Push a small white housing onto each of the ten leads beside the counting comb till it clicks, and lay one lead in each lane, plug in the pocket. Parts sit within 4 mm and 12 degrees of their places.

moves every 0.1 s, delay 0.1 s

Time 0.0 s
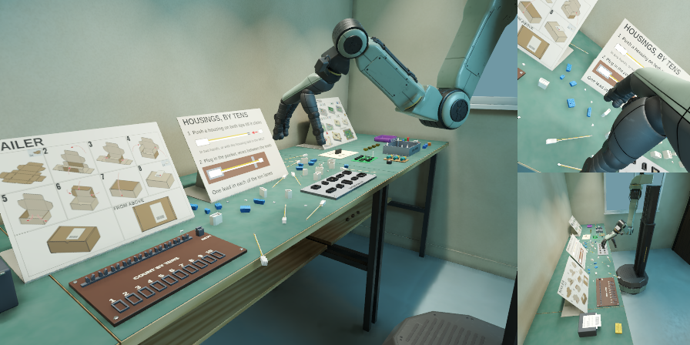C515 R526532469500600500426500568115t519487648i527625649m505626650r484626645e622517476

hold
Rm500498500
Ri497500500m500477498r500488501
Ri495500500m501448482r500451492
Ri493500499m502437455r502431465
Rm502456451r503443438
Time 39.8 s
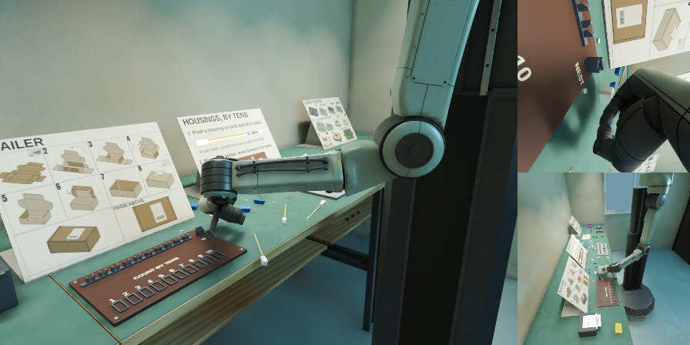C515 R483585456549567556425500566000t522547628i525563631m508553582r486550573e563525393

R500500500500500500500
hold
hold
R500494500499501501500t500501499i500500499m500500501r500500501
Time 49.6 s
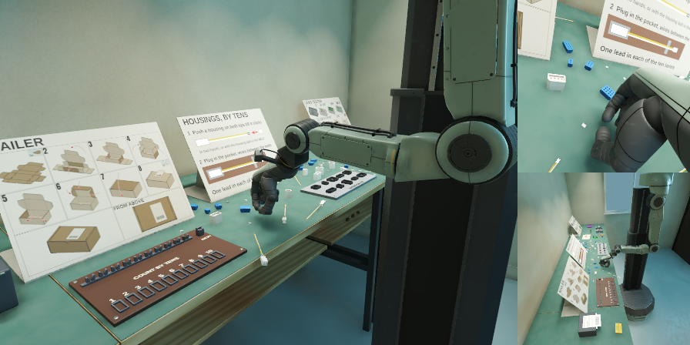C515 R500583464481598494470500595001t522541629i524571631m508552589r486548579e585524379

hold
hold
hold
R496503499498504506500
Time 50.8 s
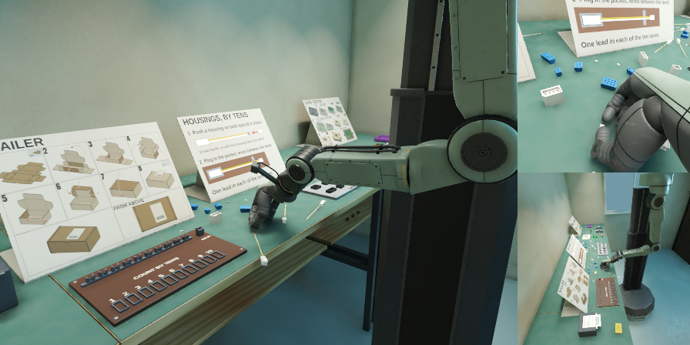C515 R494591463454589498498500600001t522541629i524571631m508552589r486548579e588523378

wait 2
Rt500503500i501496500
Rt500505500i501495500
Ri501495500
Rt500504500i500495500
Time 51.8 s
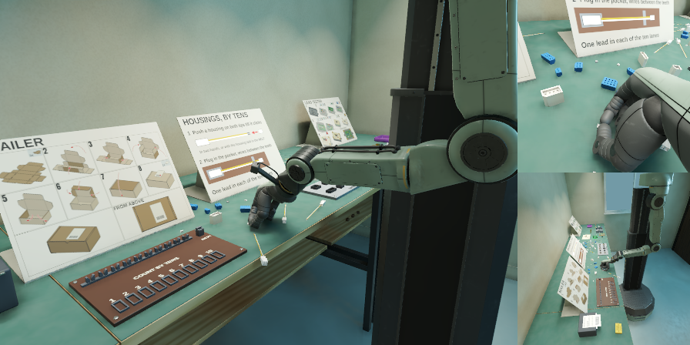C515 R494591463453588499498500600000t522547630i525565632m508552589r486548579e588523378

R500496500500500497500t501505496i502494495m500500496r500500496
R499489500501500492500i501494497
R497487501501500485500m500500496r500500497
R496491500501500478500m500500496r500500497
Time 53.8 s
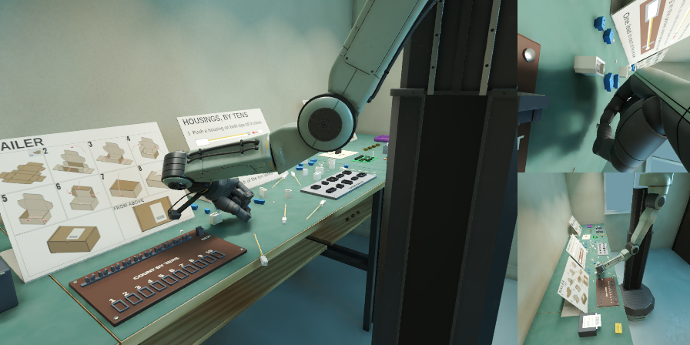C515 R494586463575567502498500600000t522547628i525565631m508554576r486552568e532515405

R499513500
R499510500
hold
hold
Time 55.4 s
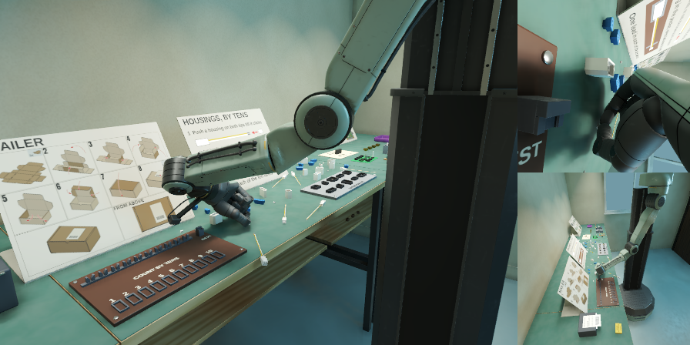C515 R494589463574567502498500600000t522546628i525564631m508554576r486552568e530514405

Ri500501500
Rt500497500i499504500m500499503r500499502
Rt500495500i499506500m500499507r500497507
Rm500498509r500497508
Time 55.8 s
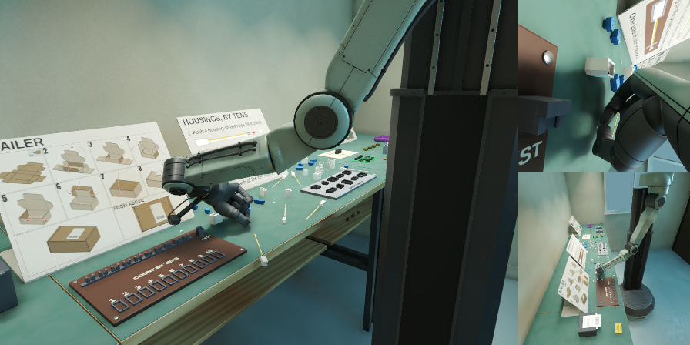C515 R494589463574567502498500600000t522545628i525566631m508553577r486552568e530514405

Rt500498501m500500507r500498508
Rm499500506r500499505
Rm500500503r500500503
Rm500500503
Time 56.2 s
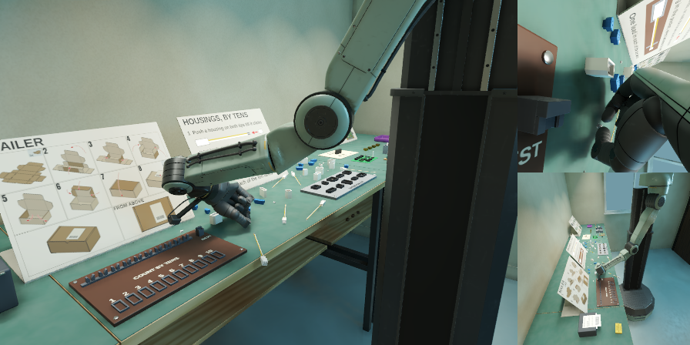C515 R494589463574567502498500600001t522541629i524571631m508552587r486548578e530514405

Rr500500501
R502496500500500503500
R504491500499500507500
R507489499499500511500
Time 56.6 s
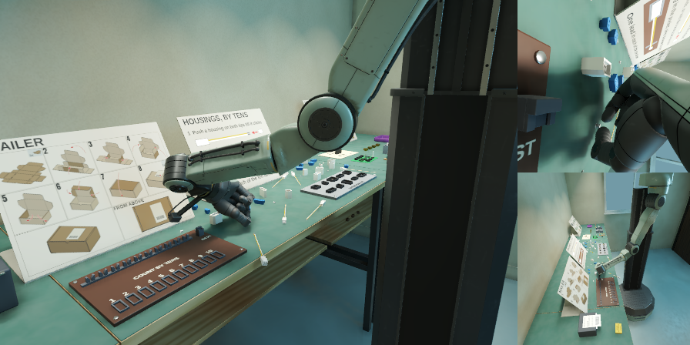C515 R494588463572569502498500600001t522541629i524571631m508552590r486548579e532515405

R508491499499500515500
R509494500499500517500
R510495500499500519500
R511496500499500522500
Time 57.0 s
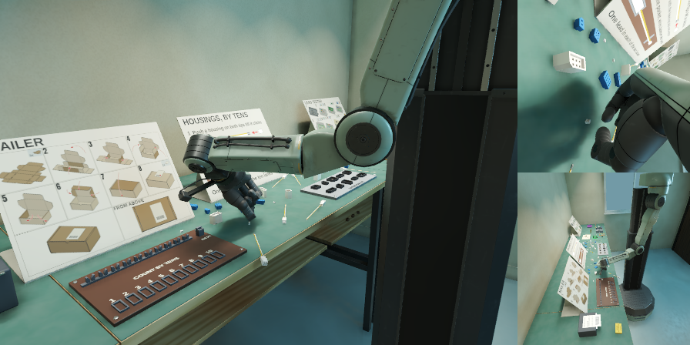C515 R496585462556583501498500600001t522541629i524571631m508552590r486548580e547521401

R512496500499501524500
R513496500499501524500
R512496500499500524500
R510497499499500521500
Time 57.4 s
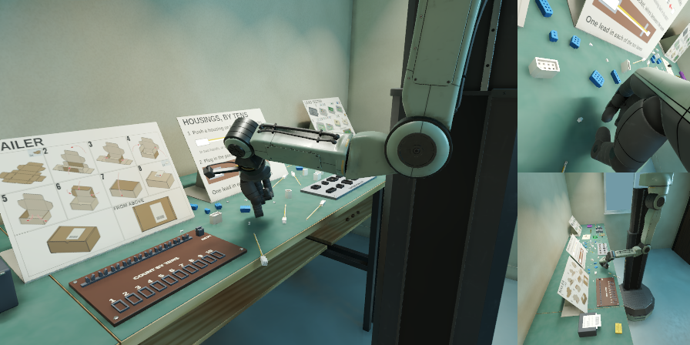C515 R500583462519598500498500600001t522541629i524571631m508552590r486548580e568525393

R507498499500500516500
R503499500500500508500
hold
hold
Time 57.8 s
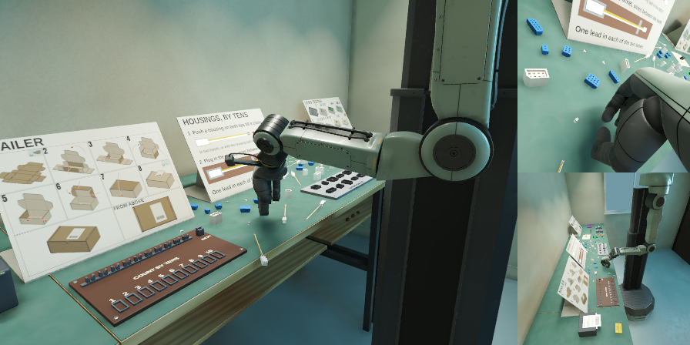C515 R502583462500600499498501600001t522541629i524571631m508552590r486548580e580525386

R500501500
hold
hold
R501500501
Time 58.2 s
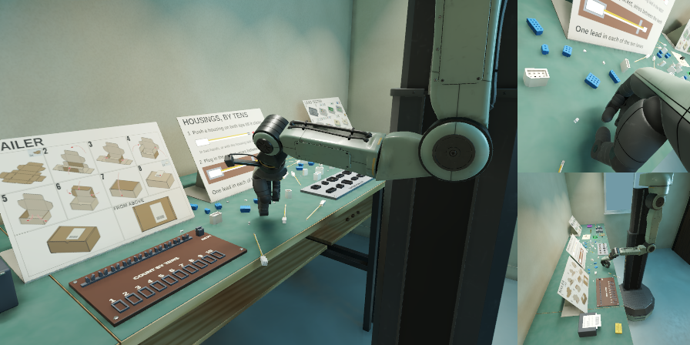C515 R502583462500600500498500600001t522541629i524571631m508552590r486548580e580525386

R501501501
hold
hold
hold
R494504500500505505500
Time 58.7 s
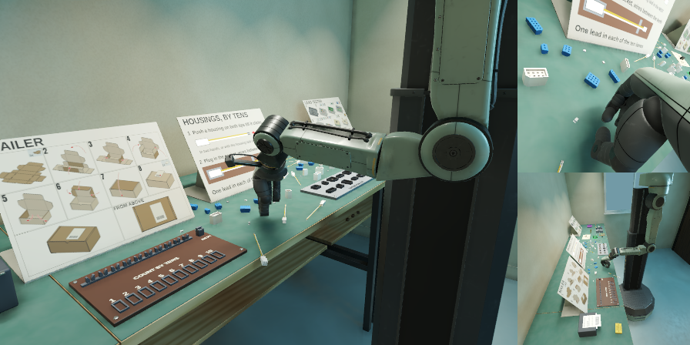C515 R502583462500600500498500600001t522541629i524571631m508552590r486548580e580525386

R488508500500510510500
R485510500500511511500
R485510500501511511500
R489513499501509509500
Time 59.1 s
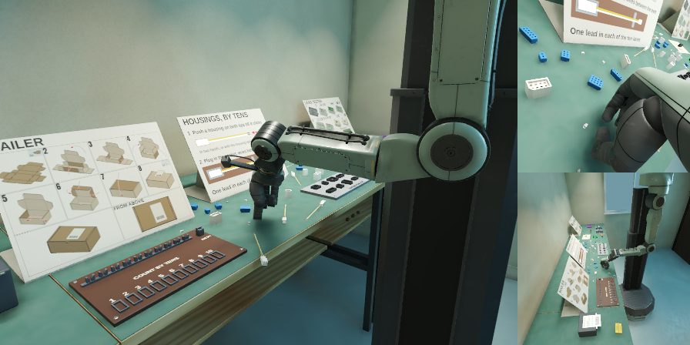C515 R497586462489599501510501600001t522541629i524571631m508552590r486548580e579525387

R494514499501505506500
R498508500501502503500
R500502500
hold
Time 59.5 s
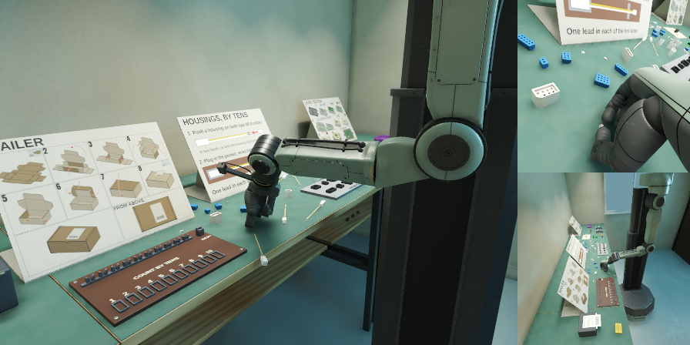C515 R494591463479598504519500598001t522541629i524571631m508552590r486548580e578525388

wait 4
R499500500
hold
hold
hold
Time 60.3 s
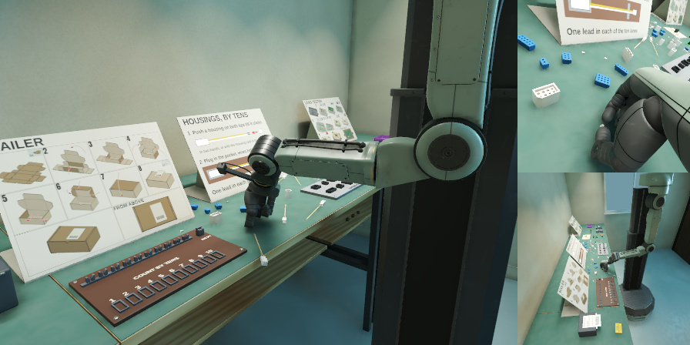C515 R493591463479598504519500598001t522541629i524571631m508552590r486548580e578525388

Rt500504500i500496500
Rt500505500i501495500
Rt500505500i501494500
Rt500504500i501494500
Rt500504500
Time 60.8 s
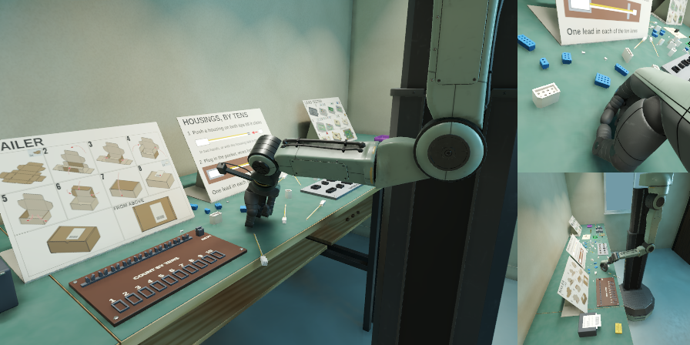C515 R493591463479598504519500598000t522546629i525566631m508552590r486548580e578525388

Rt500501499i500498499
Rt501503497i501497497m500500498r500500498
Rm500500496r500500496
R500500500t501505497i501495497
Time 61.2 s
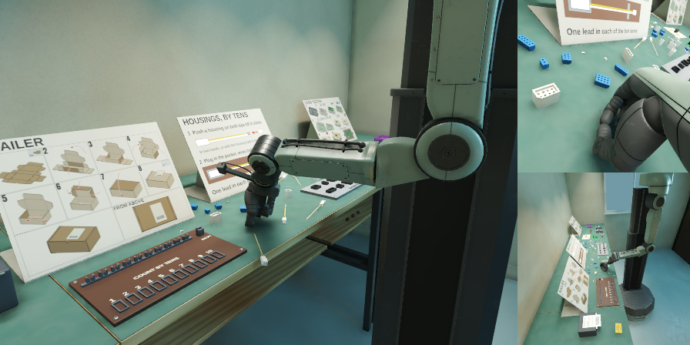C515 R493591463479598504519500598000t522546629i525565631m508552588r486548578e578525388

Rt500506497i500494497m500500496r500500496
R500496500499500497500t500504498i500496498m500500496r500500497
R499489500498500492500m500500496r500501497
R497488501498500486500m500500497r500501498
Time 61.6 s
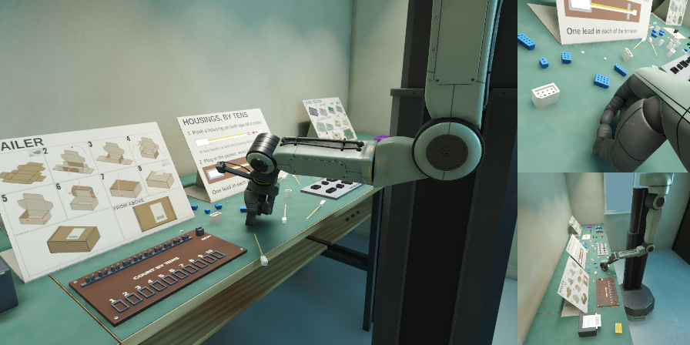C515 R494590462483598503519500598000t522546629i525565631m508552583r486549573e578525388

R496492501497500479500m500501498r500501498
R495496501496500474500i501495498m500501498
R495498501496500473500t501505498m500501498r500501498
R496499501495500474500t501506498i501494497m500501497r500501498
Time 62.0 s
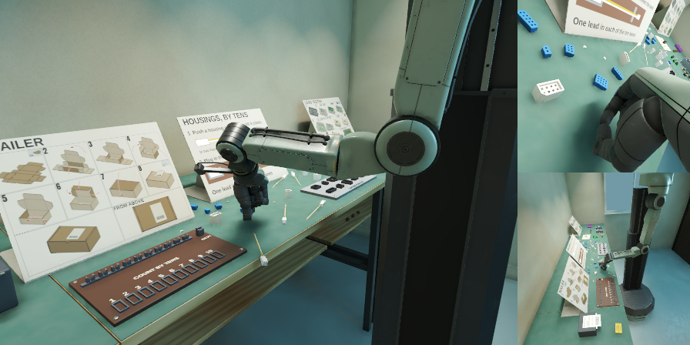C515 R493587463514599498519500598000t522546629i525565631m508553580r486550571e564525395

R496499501495500474500t501506497r500501498
R496499500496500475500t501507497i501493496m500500498r500501498
R497499500496500478500m500500498
R497500500497500480500
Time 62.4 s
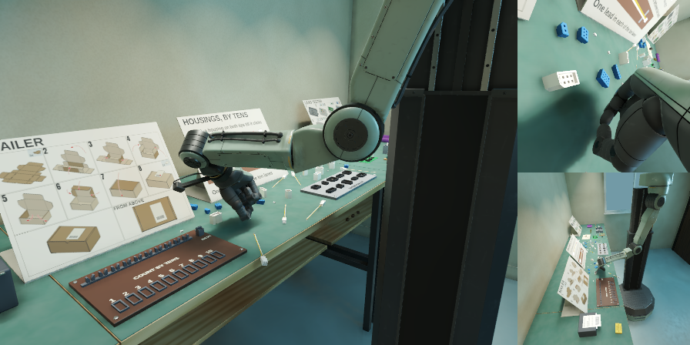C515 R494586463550586490519500598000t522546629i525565631m508554577r486551568e543520404

R498500500497500483500
R498501500497500485500
R498501501498500487500
R499500500499500493500
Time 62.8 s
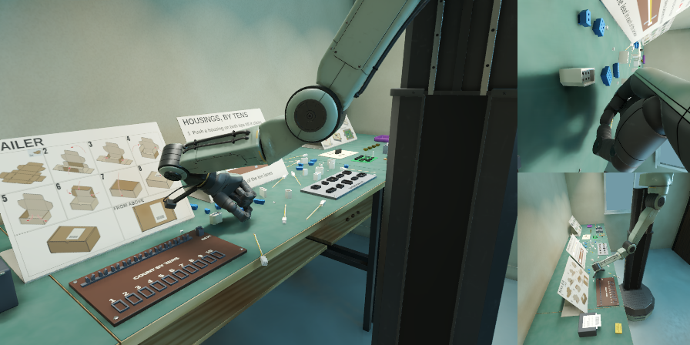C515 R494586463570570486519500598000t522546629i525565631m508554576r486551568e527512409

hold
Rt501506497i501494497r500500499
Rt501504498i501496498
R500501500m500499502r500499501
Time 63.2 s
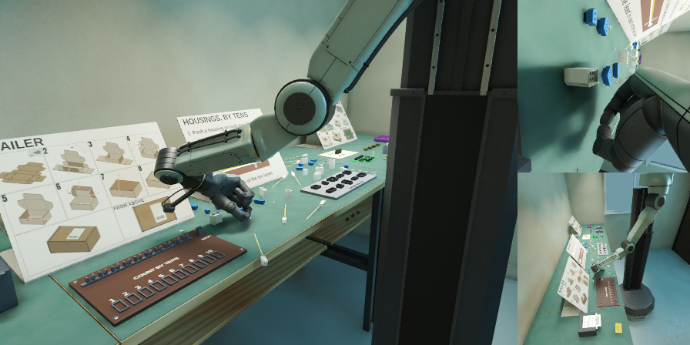C515 R494585462573567486519500598000t522546629i525565632m508554576r486551568e522509411

R500507500t500504498m500499503r500499503
R500512500m500499504r500499503
R500509500r500500502
hold
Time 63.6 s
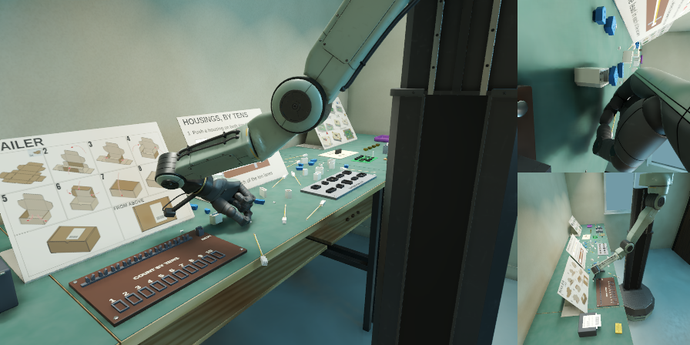C515 R494589462573567486519500598000t522546629i525565632m508553579r486550570e520508412

hold
Rr500500501
Rt500503498i500497498
Rt500501499i500499499
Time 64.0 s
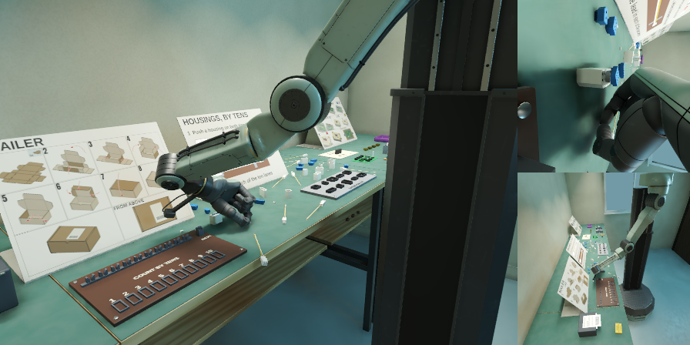C515 R494589462573567486519500598000t522546629i525565632m508553580r486550571e520508412

Rt500499500i500501500r500500499
hold
Rt500499500i500502500
Rt500496500i499505500m500500504r500499504
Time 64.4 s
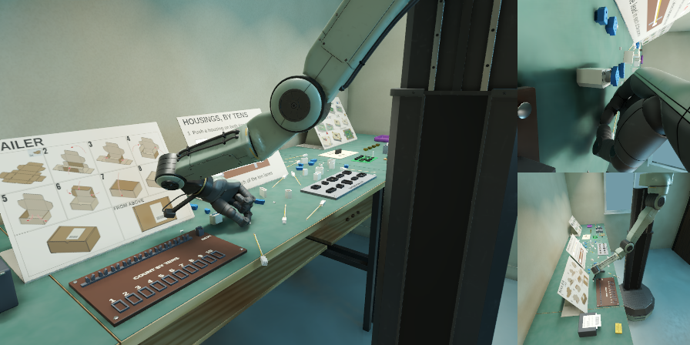C515 R494589462573567486519500598000t522546629i525566631m508553580r486550571e520508412

Rt500495500i499506500m500500506r500499506
Rt500497499i499504499m500500507r500499506
Rm500499504r500499505
Rm499500503
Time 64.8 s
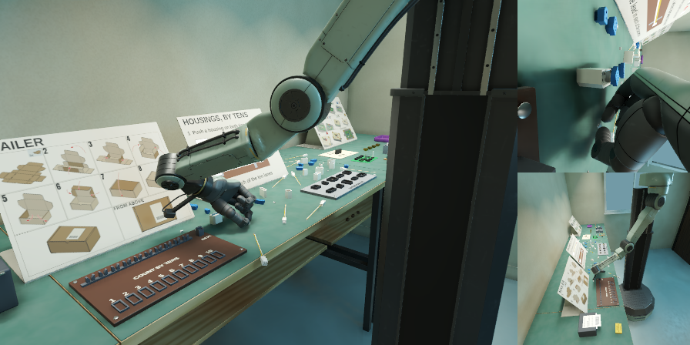C515 R494589462573567486519500598001t522541629i524571631m508552587r486549577e520508412

hold
hold
R500499500m500500501
R501495500500500503500
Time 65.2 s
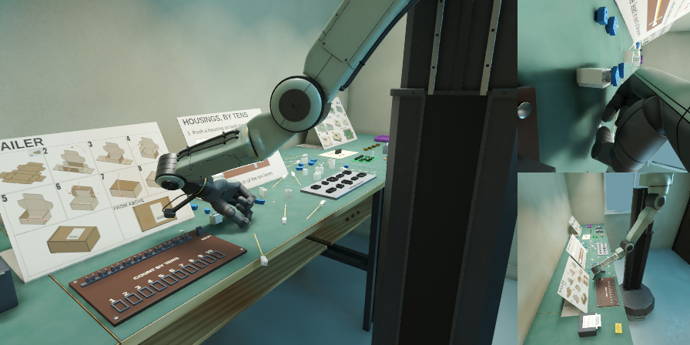C515 R494589462573567486519500598001t522541628i524572631m508552589r486548579e520508412

R503491500501500507500
R504489499502500509500
R506491498502500510500
R507494498502500513500
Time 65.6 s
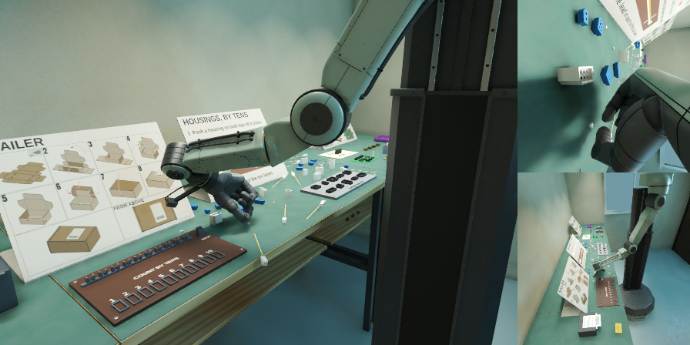C515 R494586462565575487519500598001t522541628i524572631m508552589r486548579e529513409

R507496499502500514500
R507496499503500516500
R509496498503500519500
R511496497503500521500
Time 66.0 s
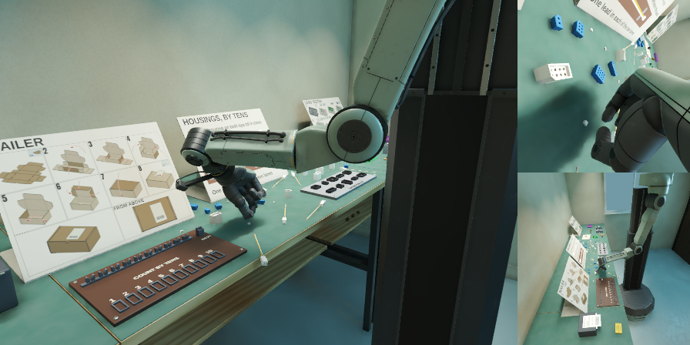C515 R496584462545589491519500598001t522541628i524572631m508552589r486548579e545520403

R512497497504500523500
R511497497504500524500
R510497498504500522500
R508497498503501517500
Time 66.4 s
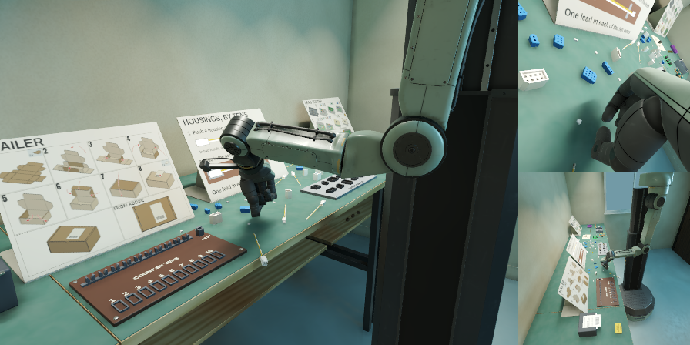C515 R500583461516599496519501598001t522541628i524572631m508552589r486548579e566525394

R505499499502501509500
R501500500501500503500
hold
R500501500
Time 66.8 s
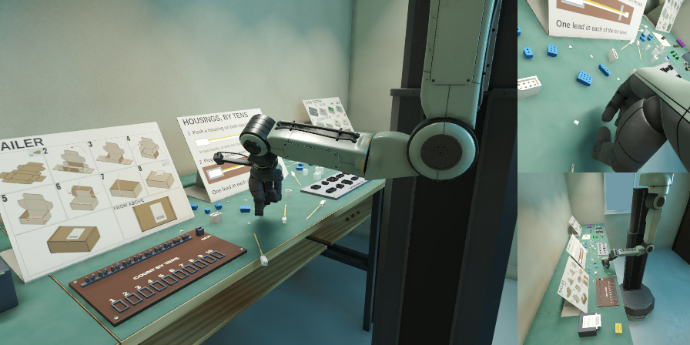C515 R501582460499600500519500598001t522541628i524572631m508552589r486548579e576525389

hold
hold
hold
R501501500
hold
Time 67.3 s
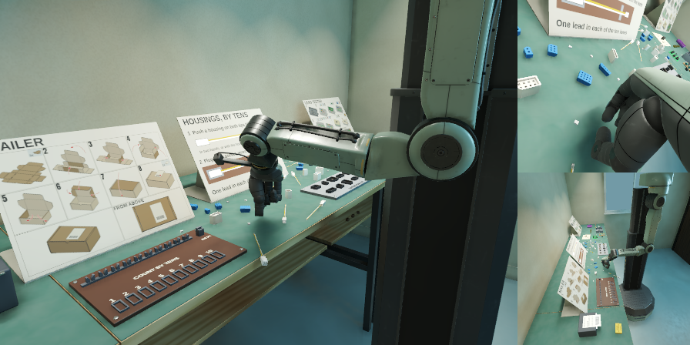C515 R501582460500600500519500598001t522541628i524572631m508552589r486548579e576525389

hold
R499501500
R493505501500502500500
R487509502500504500500
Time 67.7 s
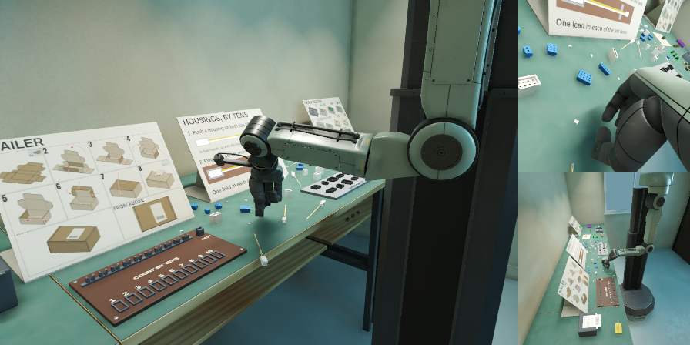C515 R501583460500600500519500598001t522541628i524572631m508552589r486548579e576525389

R484513503500504500500
R484516503500504500500
R490515502
R497513501500501500500
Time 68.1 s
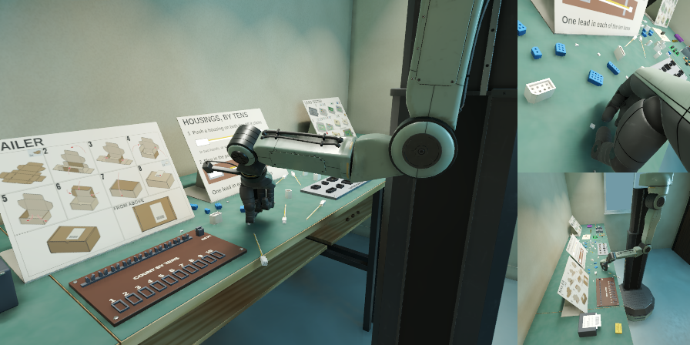C515 R495589462500600500525500597001t522541628i524572631m508552589r486548579e569525393

R500507500
hold
Ri500500501
hold
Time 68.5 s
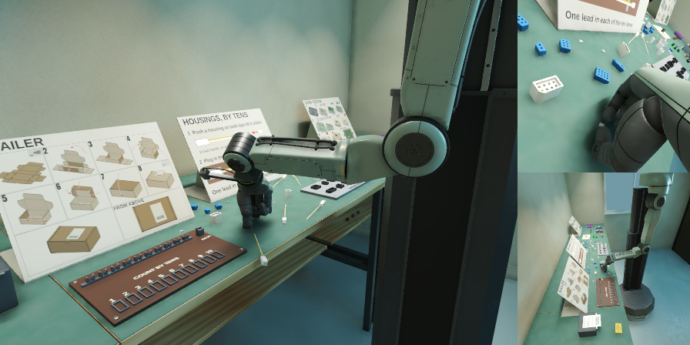C515 R494592462500600500526500597001t522541628i524571630m508552589r486548579e567525394

hold
R501500499
R500498499
Ri499500501
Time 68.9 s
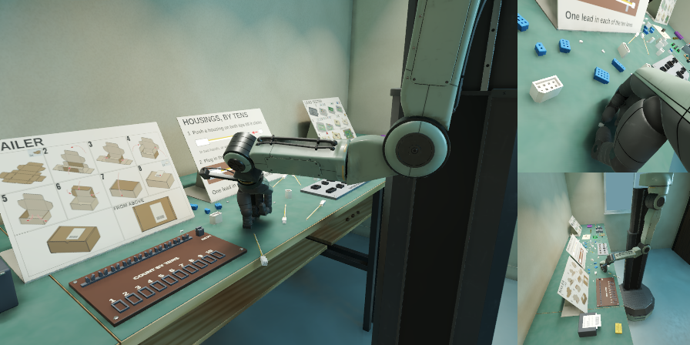C515 R494592462500600500526500597001t522541628i524571630m508552589r486548579e567525394

R500499500
hold
Ri500500499
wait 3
R500499500
hold
hold
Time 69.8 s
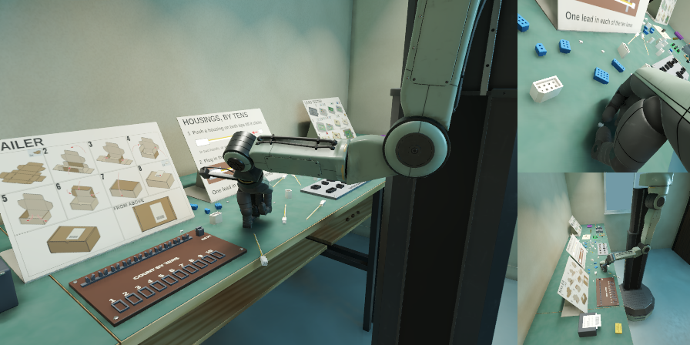C515 R494591462500600500526500597001t522541628i524572630m508552589r486548579e567525394

hold
Rt500503500i500497500
Rt500505500i500495500
hold
Rt500503500i500495500
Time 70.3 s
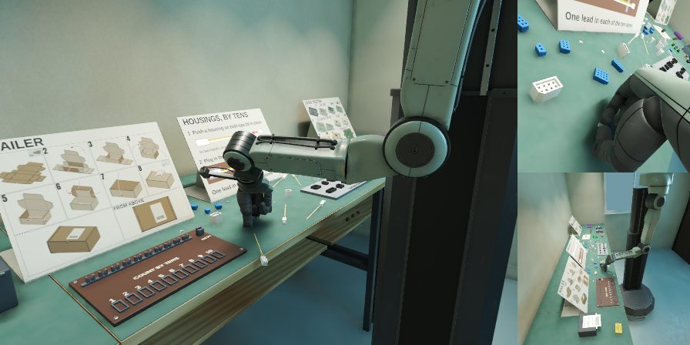C515 R494591462500600500526500597000t522545628i524568631m508552589r486548579e567525394

Rt500503500i500495500
Rt500503500
Rt500503500i500497500
Rt501501499i501498498
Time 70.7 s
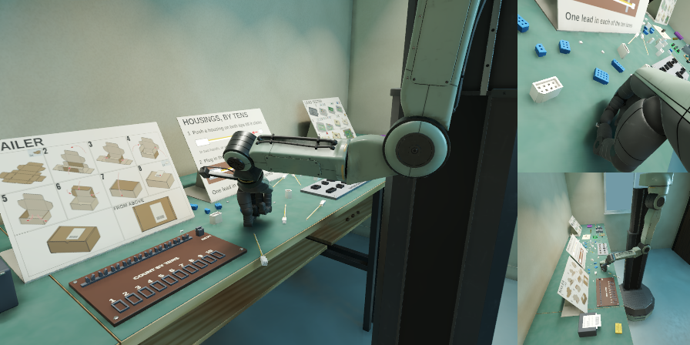C515 R494591462500600500526500597000t522547629i525565631m508552589r486548579e567525394

R500494500t501503498i501496497m500500497r500500498
R500482500t501505497i501494496m500500496r500500496
R492477493500505500500
R479483479500513500500m500500496r500500497
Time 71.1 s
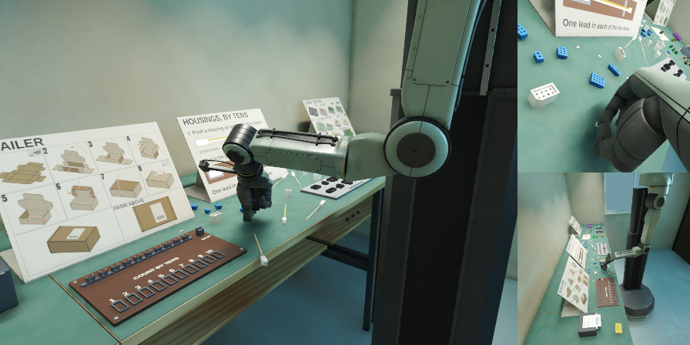C515 R494586462500600500527500596000t522547629i525565631m508552586r486549576e568525393

R467490469499520499500m500500496r500500497
R459494463499525499500m500500496r500500497
R459496463499525500500t501506497m500500496r500501497
R465496466499522500500m500500496r500501497
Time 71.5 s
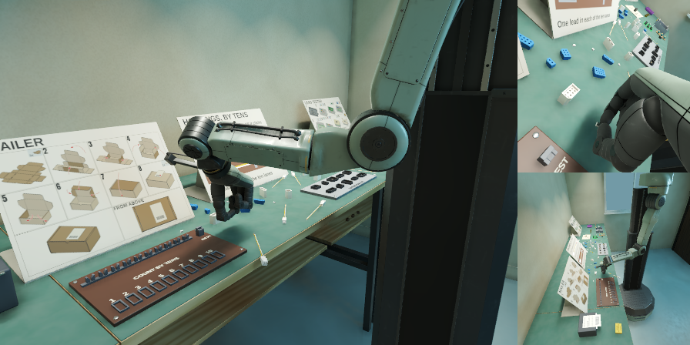C515 R478582448499600501556500583000t522547629i525565631m508552581r486549573e552523397

R474496473499517499500
R481496481499512499500m500501497r500501497
R488498488499508500500
R494499495
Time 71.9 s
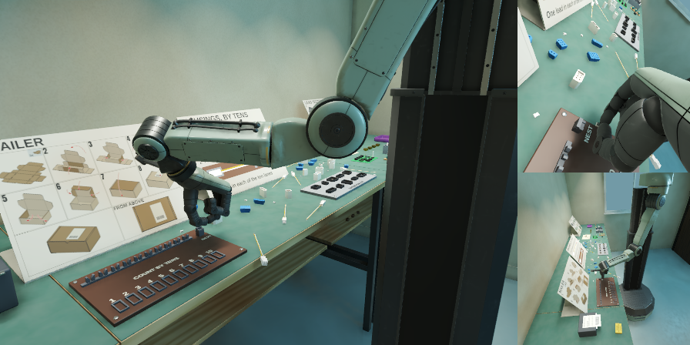C515 R468580439500600501572499569000t522547629i525565631m508553578r486550570e533517398

Rm500501499r500502499
hold
R500500500
R498503503
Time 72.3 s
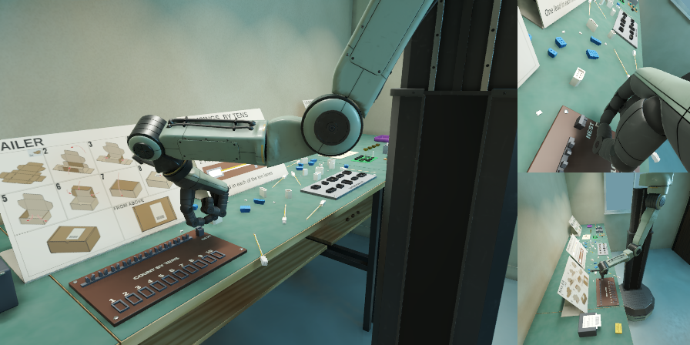C515 R467580437500600500574500567000t522547629i525565631m508554576r486552567e531516398

R495507509
R495509510
R498509505
R499507501
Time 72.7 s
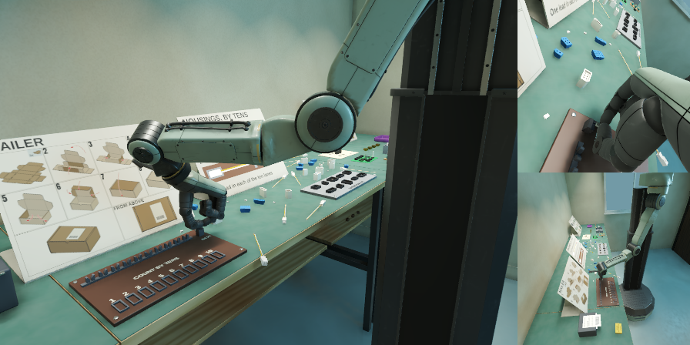C515 R465583441500600500574500567000t522547629i525565631m508554576r486552567e529515400

R499504501
R498501501
R499500501
hold
